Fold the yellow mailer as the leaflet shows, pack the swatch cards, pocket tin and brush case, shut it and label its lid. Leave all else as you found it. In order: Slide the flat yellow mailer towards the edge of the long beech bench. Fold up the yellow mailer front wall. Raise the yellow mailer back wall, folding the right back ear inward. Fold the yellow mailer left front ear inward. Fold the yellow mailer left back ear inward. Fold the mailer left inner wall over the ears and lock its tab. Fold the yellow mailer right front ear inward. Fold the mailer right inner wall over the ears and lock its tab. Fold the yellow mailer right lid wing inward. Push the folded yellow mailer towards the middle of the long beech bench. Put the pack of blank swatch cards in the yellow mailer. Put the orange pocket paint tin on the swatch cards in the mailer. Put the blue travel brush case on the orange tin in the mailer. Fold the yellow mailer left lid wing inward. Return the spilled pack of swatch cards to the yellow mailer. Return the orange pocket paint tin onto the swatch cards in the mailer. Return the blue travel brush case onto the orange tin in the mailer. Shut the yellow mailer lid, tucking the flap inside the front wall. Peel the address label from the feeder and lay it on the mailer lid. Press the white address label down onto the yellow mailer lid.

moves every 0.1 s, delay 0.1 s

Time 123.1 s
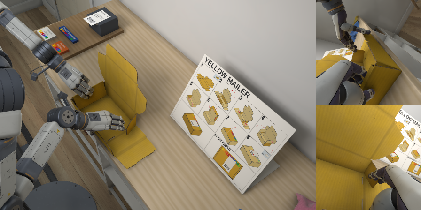C550 R452740428510598519592484535096t515492624i521604625m504608625r488607622l472605602e398697330 L426743475549586516446515583011t516455623i525428627m504431628r487431621l483466593e330663526

Rt499487495 Lt497510502m499509497l500501496
Rt498480492 Lt496512502m498509495l500501496
Lt496513501l500501496
Lt498504500l500501496
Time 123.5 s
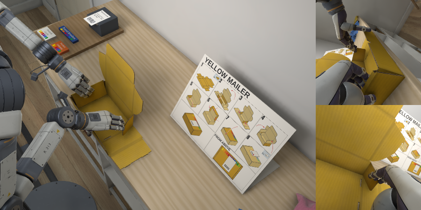C550 R452740428510598519592484535096t514478619i521604625m504608625r488607622l472605602e398697330 L426742475549586517446515583015t513468626i523437626m504439626r487431621l483467588e330664526

Lt500494499i499506499l500501496
Lt503483497l500501496
hold
Lt504484497l500500496
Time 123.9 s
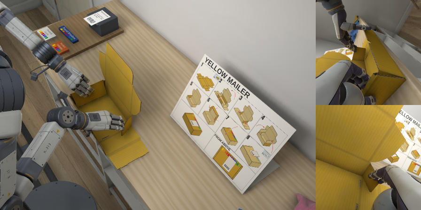C550 R452740428510598519592484535096t513475618i521604625m504608625r488607622l472605602e398697330 L426743475549586517446514583013t512467625i523439626m504440625r487431621l483469583e330664526

Lt505481495l500500496
Lt506477493l500500496
Lt506474491l500500496
Lt507473489l500499496
